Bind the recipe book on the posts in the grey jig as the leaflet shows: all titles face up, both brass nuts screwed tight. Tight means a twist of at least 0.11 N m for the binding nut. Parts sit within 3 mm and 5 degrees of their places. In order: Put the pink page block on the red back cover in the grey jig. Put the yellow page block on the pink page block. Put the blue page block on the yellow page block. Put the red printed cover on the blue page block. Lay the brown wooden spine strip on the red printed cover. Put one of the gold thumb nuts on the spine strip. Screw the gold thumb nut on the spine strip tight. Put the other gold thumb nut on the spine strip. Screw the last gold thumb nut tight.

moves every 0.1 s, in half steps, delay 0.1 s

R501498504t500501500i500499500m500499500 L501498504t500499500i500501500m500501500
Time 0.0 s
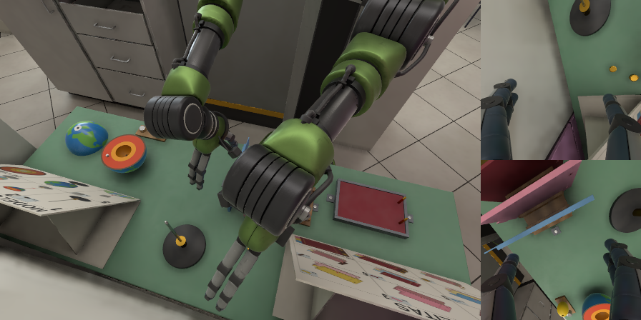C556 R484631336500600500439500421126t500425646i512574647m488574647e495549402 L501616272471588462554548569126t500575645i512426647m488426647e561554350

R500496500497502503500t500509500i500491500m500491500 L503492503499496502500t500495500i500505500m500505500
R496492493489506507500t500512500i500488500m500488500 L505482505495488503500
R494488485483512513500t500511500i500489500m500489500 L508470508490478509500i500503500m500503500
R493482479476518519500t500510499i500490499m500490499 L511460512485470512500t500494502i500505501m500505501
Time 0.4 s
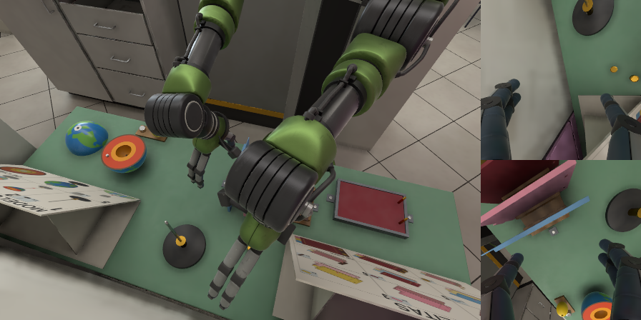C556 R483631335497600497437496422112t500435646i512564647m488564647e495551403 L502615272471587459550550571123t500571646i512431647m488431647e562555351

R494476477472522522500t500511500i500489500m500489500 L514456513482466517500t500499500i500501500m500501500
R497470480471526522500t500511500i500489500m500489500 L513454511478466520500t500494501i500505501m500505501
R503464487472530520500t500512500i500488500m500488500 L513454511479466524500t500502499i500499499m500499499
R506462492473532517500t500511500i500489500m500489500 L513454509481466523500t500502499
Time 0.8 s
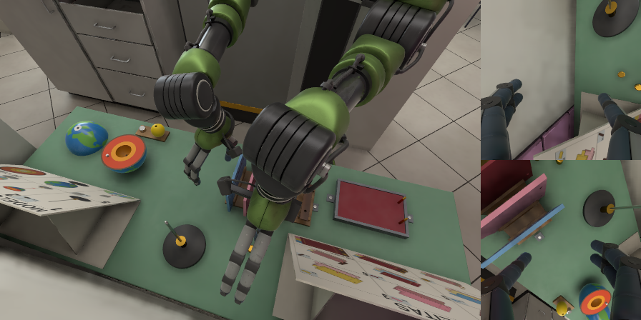C556 R482627330483597482429476434088t500447646i512552647m488552647e499558411 L504607273472578444530562572115t500566646i512434647m488434647e567562358

R510460499473532515500t500511500i500489500m500489500 L515452511487464522500t500503499
R516460506475534515500t500511500i500488500m500488500 L515448511493462520500i500499500m500499500
R522458513476536510500t500512500i500488500m500488500 L519444512497460519500
R528458520475538508500t500512500i500488500m500488500 L524446514501458520500
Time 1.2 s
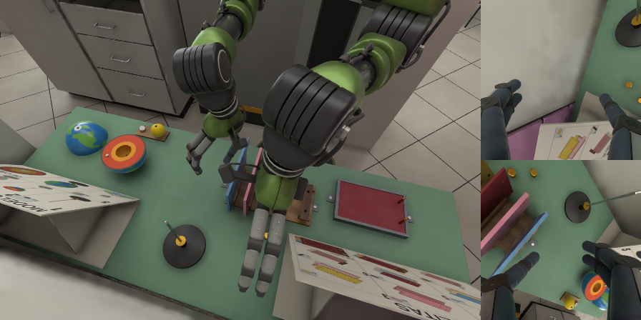C556 R484620329470591472420460455061t500460646i512538647m488538647e503565421 L507598274476570433504570571120t500569646i512432646m488432646e572567364

R533458523476538504500t500512500i500488500m500488500 L531448517503460520500
R536456528476538502500t500513500i500488500m500488500 L538454519507460519500
R543456530477538498500t500513500i500487500m500487500 L545460522511460520500
R548456535478538495500t500504499i500497499m500497499 L551468522513460519500
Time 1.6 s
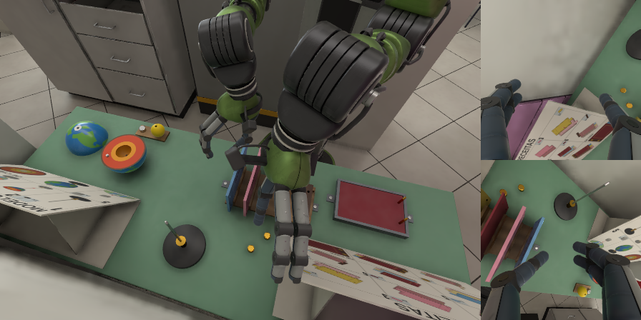C556 R489612333460586468414453481033t500475646i512525647m488525647e507571431 L512590277485570430478567571120t500569646i512432647m488432647e574569367

R555458537479538491500t500512496i500490497m500490497 L555476523515462519500
R563460544479536489500t500503499i500497499m500497499 L555482523518464520500
R571464550480536485500t500511497i500491498m500491498 L558488524521466519500
R580468556482536480500t500499502i500500502m500500502 L558492524524468521500
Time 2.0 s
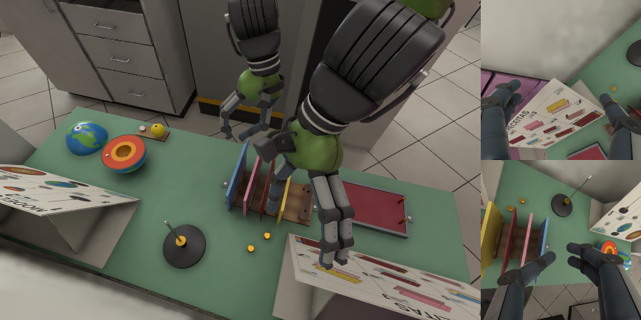C556 R499605340457584466410457507016t500484644i512517645m488517645e511575441 L522586281492575434454555569120t500569646i512432647m488432647e578570369

R589474564486534477500t500504499i500497500m500497500 L558492524524468521500
R596480568489532474500t500509497i500492498m500492498 L558494524526470520500
R599488574493528471500t500497501i500501500m500501500 L557496522528470522500
R600496575496524470500i500503501m500503501 L557496522528472522500
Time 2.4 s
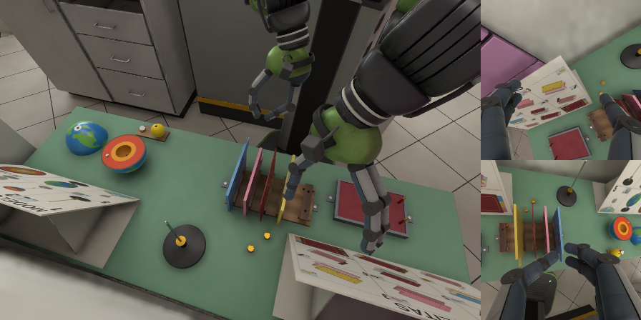C556 R513601349461586467409469527008t500488643i512514645m488514645e514577453 L531585284494582444437540566120t500569646i512432647m488432647e584572371

R600502577501522471500 L557496522529474524500
R601504579503518470500 L557498522527476526500
R596506576503514472500 L557498520527476526500
R589506572506512474500 L555500521528478528500
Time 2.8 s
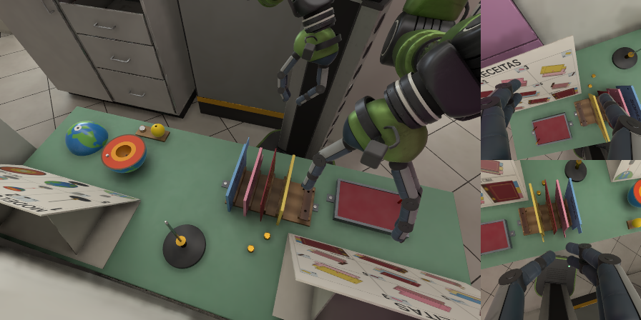C556 R531601362473592471410486541015t500483645i512516646m488516646e514578464 L541585288489590458422518560120t500569646i512432647m488432647e589573372

R576504561507508478500 L555502523528478528500
R561502552506506482500 L555502523526480530500
R545502538505504486500 L555502521526480530500
R532502527 L555504521527482532500
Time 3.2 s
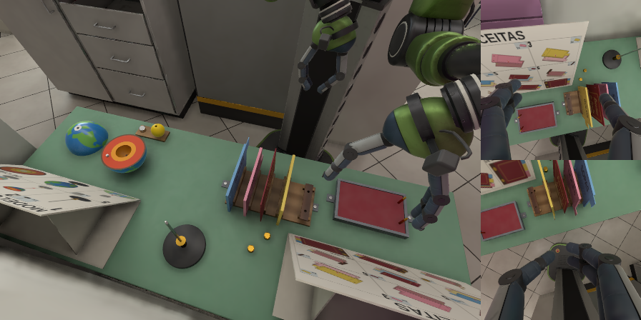C556 R547602374485596476411498546016t500483645i512516646m488516646e511578471 L552585293476593472413491548120t500569646i512432647m488432647e595575374

R519500518503502495500 L555504521525482533500
R509500510 L553506521525482533500
L553508521525484533500
L551508520525484535500
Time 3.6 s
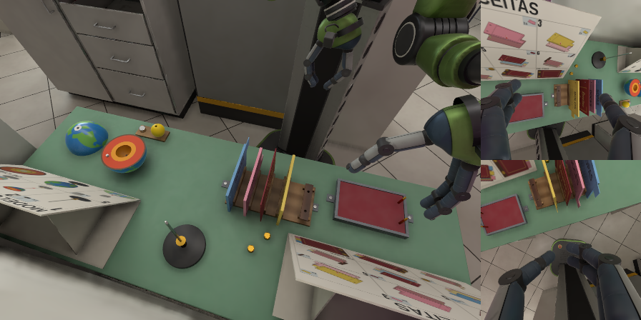C556 R550602377487597477412499547016t500483645i512516646m488516646e511578473 L561586296459590483412467535120t500569646i512432647m488432647e600576378

L551508520525484535500
L549508521527484532500
L546508519528484530500
L542510518532484527500
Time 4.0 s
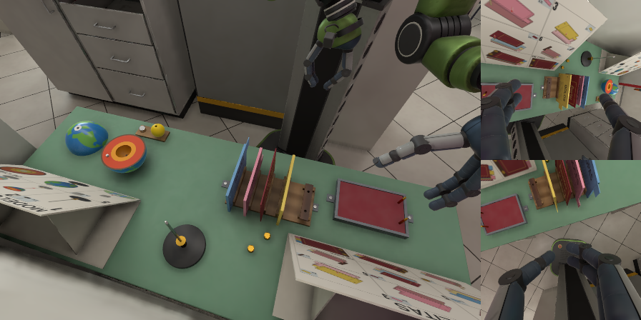C556 R550602377487597478412499547016t500483645i512516646m488516646e511578473 L570588299442581493419444519119t500569646i512432647m488432647e603576381

L537508515535484522500
L533508514538484519500
L533506514537484517500
L533508514537484517500
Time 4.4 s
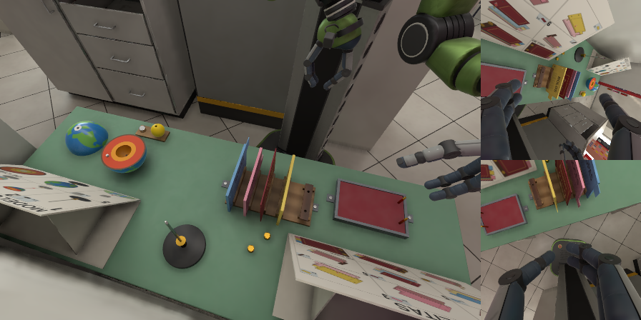C556 R550602377487597478412499547016t500483645i512516646m488516646e511578473 L576589302431573503427431498119t500569646i512432647m488432647e605577382

L533506516534482518500
L531506517530482519500
L529506515523482519500
L524504512517484516500
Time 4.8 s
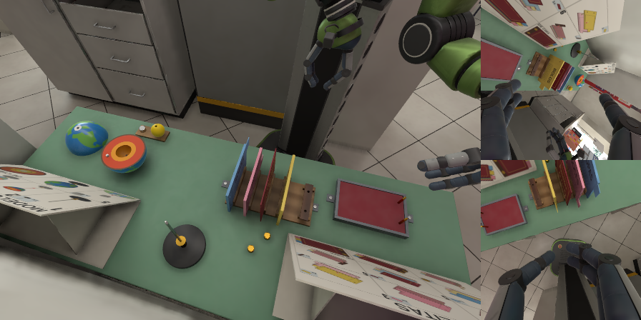C556 R550602377487597478412499547016t500483645i512516646m488516646e511578473 L582591304423563509437426476119t500569646i512432647m488432647e606577384

L517504510511488512500
L510502508506490509500
L506500507
L503500505502498501500
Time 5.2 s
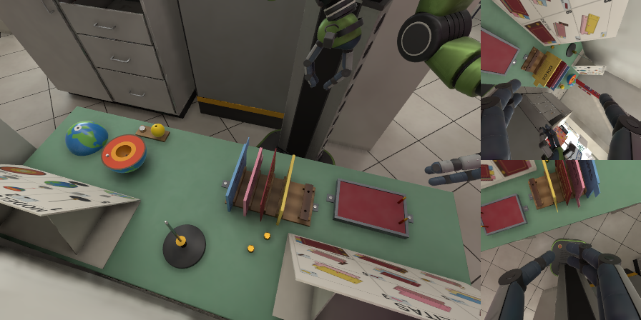C556 R550602377487597478412499547016t500483645i512516646m488516646e511578473 L585591305418556507445424466119t500569646i512432647m488432647e606577386

hold
hold
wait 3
R500498506 L497496505
L498496507
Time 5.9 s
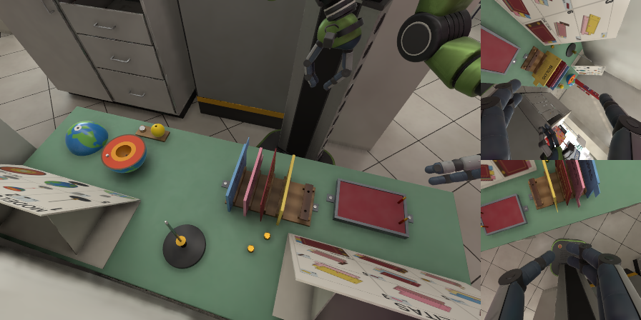C556 R550602377487597478412499547016t500483645i512516646m488516646e511578473 L585592306417556507445424465119t500569646i512432647m488432647e606577386

hold
R499498504
hold
hold
B500499500
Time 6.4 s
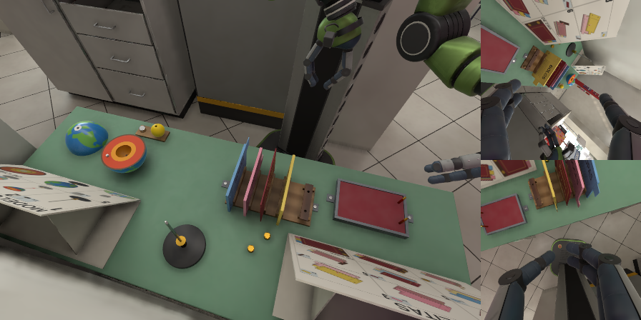C556 R550602377487597478412499547016t500483645i512516646m488516646e511578473 L585591306418556507445424465119t500569646i512432647m488432647e606577387

B503495502
B509486506
B515477509
B520468512
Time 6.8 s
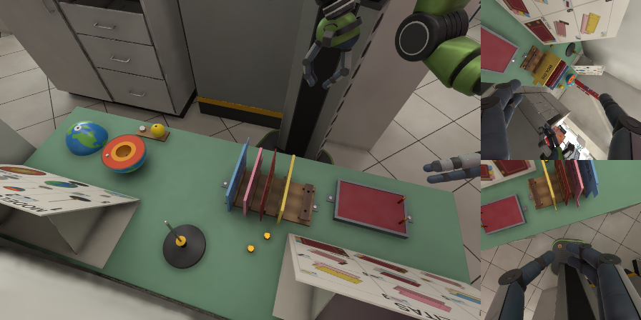C556 R549602377487597477411499546016t500483645i512516646m488516646e507578473 L584591306417556507446424465120t500569646i512432647m488432647e603577387

B524461516
B528454519
B532450520
B534447521
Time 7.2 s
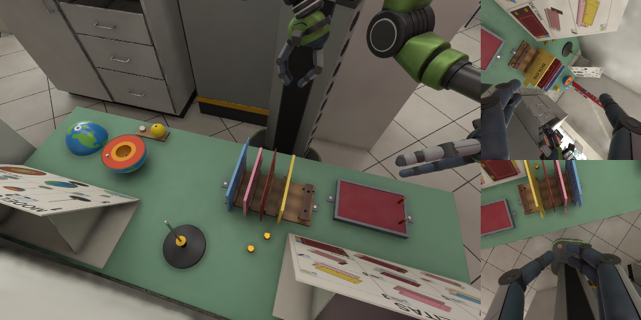C556 R534602379488597477410499543016t500483645i512516646m488516646e486578472 L572591309417556503447424463119t500569646i512432647m488432647e586577391

B535445522
B535445522
B534446522
B532449521
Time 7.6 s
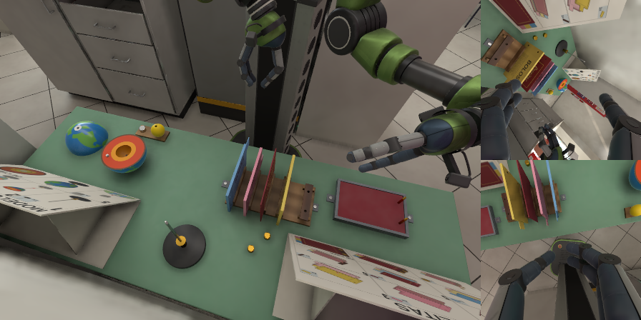C556 R511602378490597476407499537016t500483645i512516646m488516646e457578468 L553591312417556498450424459119t500569646i512432647m488432647e562577394

B529453519
B526459516
B522466514
B516474511
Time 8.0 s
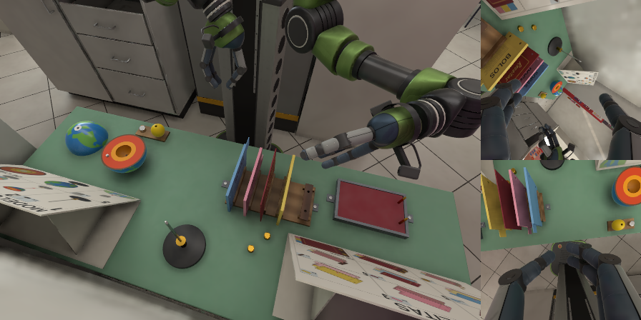C556 R486602377492597476405500530016t500483645i512516646m488516646e431578464 L534591313418556492452424456119t500569646i512432647m488432647e541577396

B510482507
B505491503
hold
hold
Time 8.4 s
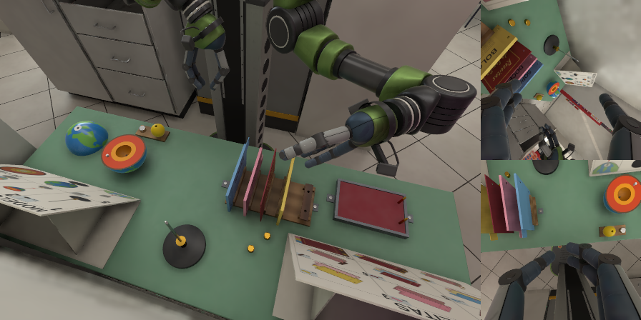C556 R478602376493597475404500528016t500483645i512516646m488516646e421578462 L527591314418556490453424455119t500569646i512432647m488432647e532577397

hold
hold
hold
hold
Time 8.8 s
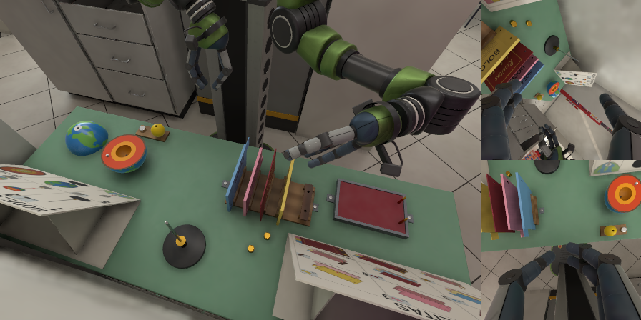C556 R480602376492597475404499528016t500483645i512516646m488516646e421578462 L529591313418556490454424455119t500569646i512432647m488432647e532577397

hold
hold
hold
R515508483
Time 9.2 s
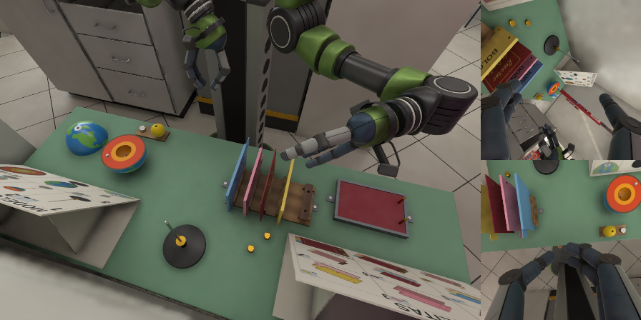C556 R479602376492597475404499528016t500483645i512516646m488516646e421578462 L528591313418556491453424455119t500569646i512432647m488432647e532577397

R528520463
R547534436
R560542417
R570546405
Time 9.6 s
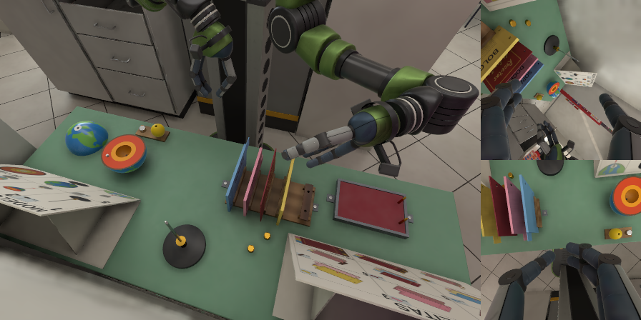C556 R483605370492597476404499528016t500483645i512516646m488516646e425578456 L528591313418556490453424455119t500569646i512432647m488432647e532577397

R573548402
R573550402
R572548406
R564542417
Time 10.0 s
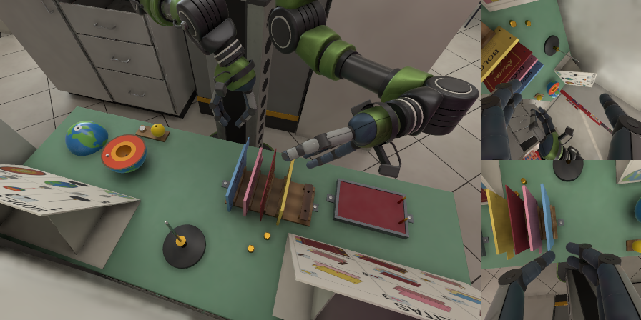C556 R494613355492597476404499528016t500483645i512516646m488516646e436576441 L528591313418556490453424455119t500569646i512432647m488432647e532577397

R553534429
R540526448
R526518467
R515508483
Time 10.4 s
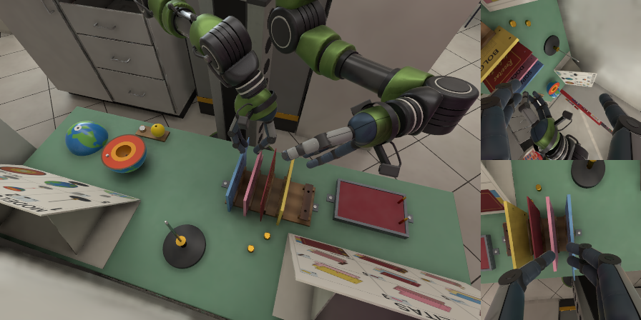C556 R506621339491597476404499528016t500483645i512516646m488516646e445572428 L528591313418556490453424455119t500569646i512432647m488432647e532577397

R506502496
hold
hold
hold
